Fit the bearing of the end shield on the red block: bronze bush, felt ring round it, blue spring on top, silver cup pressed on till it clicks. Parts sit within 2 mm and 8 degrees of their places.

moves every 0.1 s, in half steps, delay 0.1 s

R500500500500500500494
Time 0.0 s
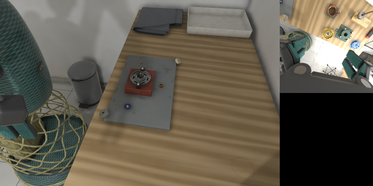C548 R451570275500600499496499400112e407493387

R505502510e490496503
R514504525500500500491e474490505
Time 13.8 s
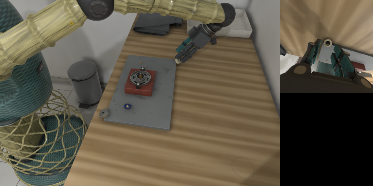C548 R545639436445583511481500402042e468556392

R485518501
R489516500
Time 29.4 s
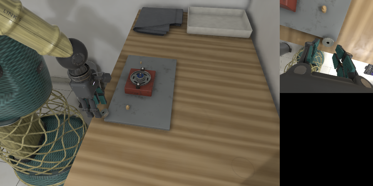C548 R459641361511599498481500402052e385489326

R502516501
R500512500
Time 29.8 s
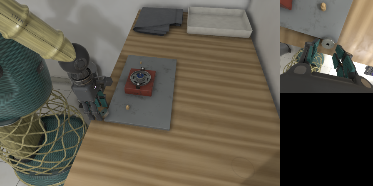C548 R459644361512599498481500402052e388489328

hold
hold
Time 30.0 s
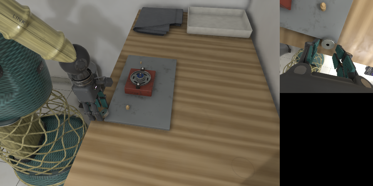C548 R459644361512599498481500402052e388489328

R500500500500500500481
hold
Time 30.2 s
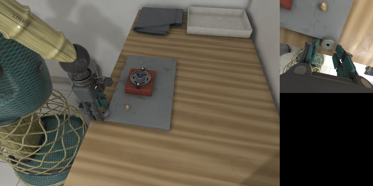C548 R459644361512599498481500402049e388489328

hold
hold
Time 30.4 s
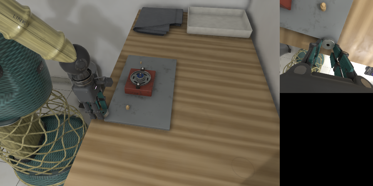C548 R459644361512599498481500402037e388489328

hold
R500498500500500500494
hold
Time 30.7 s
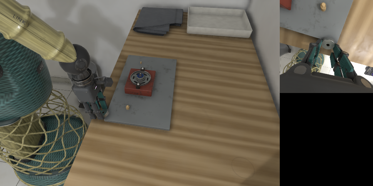C548 R459644361512599498481500402037e388489328

hold
hold
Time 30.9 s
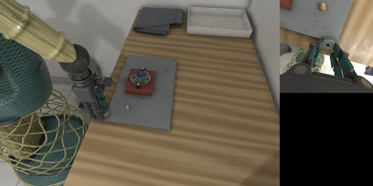C548 R459644361512599498481500402037e388489328

R499492502
R500480504
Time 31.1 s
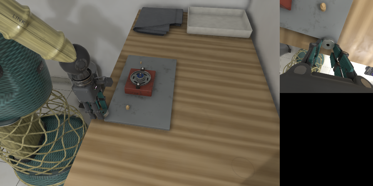C548 R459643361512599498481500402037e388489328

R511456515501500509500
R526436527504500519500e499522437
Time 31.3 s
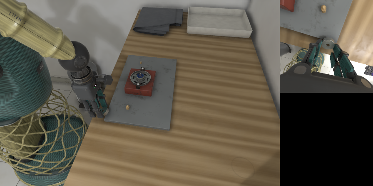C548 R461636363507600498481499402037e386490325

R545436543505500526500e534530446
R559444557506500528500e568532475
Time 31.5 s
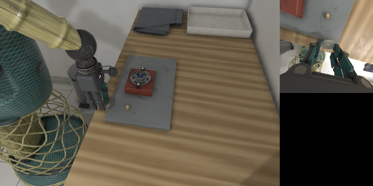C548 R464631367500600499481500402037e388493319

R570458570507500531500e592532501
R573468573507500531500e605536517
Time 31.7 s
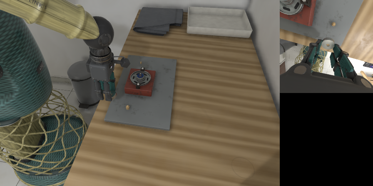C548 R474625376486599502481499402037e398496319

R575478572506500528500e610540527
R577486573508502529500
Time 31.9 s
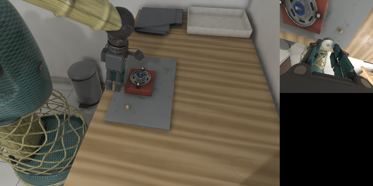C548 R480623382478597504481499402037e410500322

R574494574508502529500
R571500570506500528500
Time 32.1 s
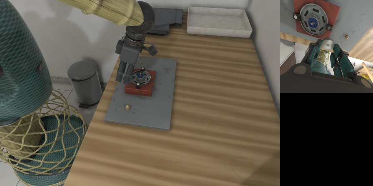C548 R488622390467594506481500402037e421505327

R554506555505500521500
R535510537504500512500
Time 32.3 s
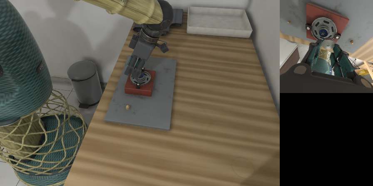C548 R495623397458590508481500402037e431510333

R515506517502500505500
hold
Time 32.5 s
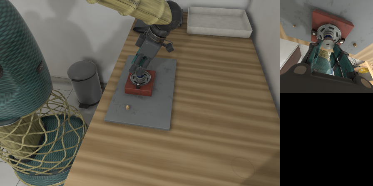C548 R496624398457590508481500402037e434512334

hold
hold
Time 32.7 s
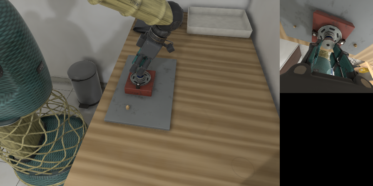C548 R496624398457590509481500402037e434512334

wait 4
R499502502
R499506502
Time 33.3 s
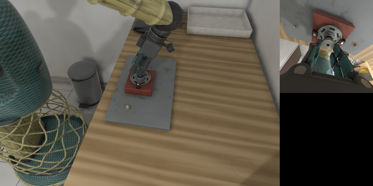C548 R496624398457590509481500402037e434512334

R500508500
R500510500
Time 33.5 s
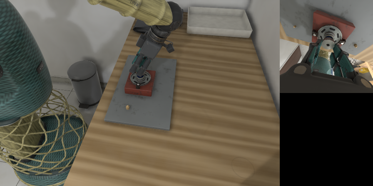C548 R496625398457590508481500402037e434513334

R500510500
R500510500
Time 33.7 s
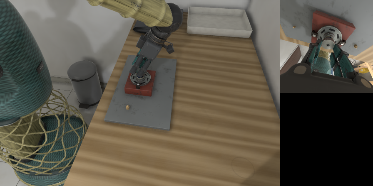C548 R496626398457590509481500402037e435513335

R500508500e505508491
R500508500e505508491
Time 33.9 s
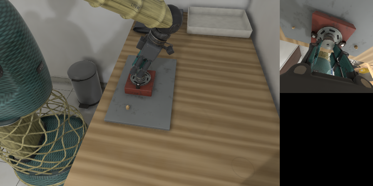C548 R496627398457590508481500402037e435514334

R500510500e505506498
R499510502e504504501
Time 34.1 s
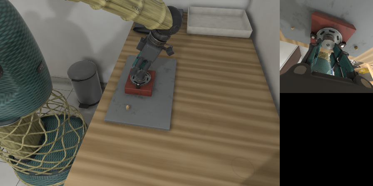C548 R496628398457590509481500402037e436514333

R499510502e504502501
R500506500e504502501
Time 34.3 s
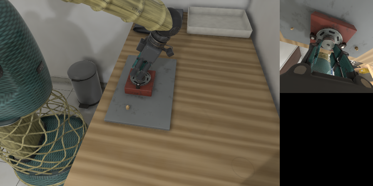C548 R496629398457590508481500402037e437515334

Re502502501
R499500502500500500510
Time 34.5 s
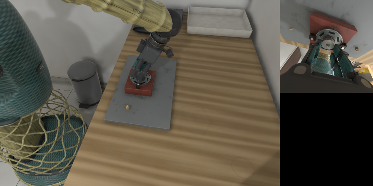C548 R496630398457590508481500402037e437515334

hold
hold
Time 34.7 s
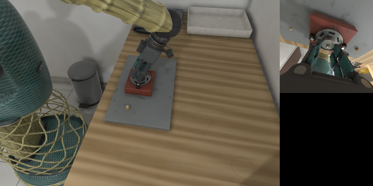C548 R496630398457590509481500402047e437515334

R500500500
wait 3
R502498501500500489500
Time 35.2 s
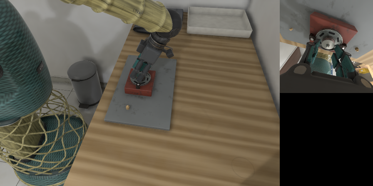C548 R496630398457590508481500402047e437515334

R504498500497500480500
R503498499494500472500
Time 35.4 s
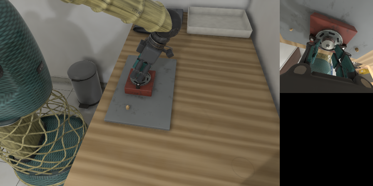C548 R497630398463593508481501402047e434512334

R504500500493500467500
R504498500494500466500
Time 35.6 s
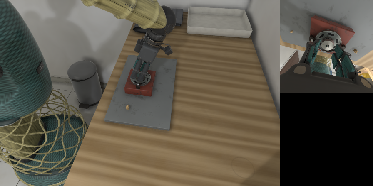C548 R497630398472596506481500402047e429508336

R504496500494500466500
R504496500494500470500
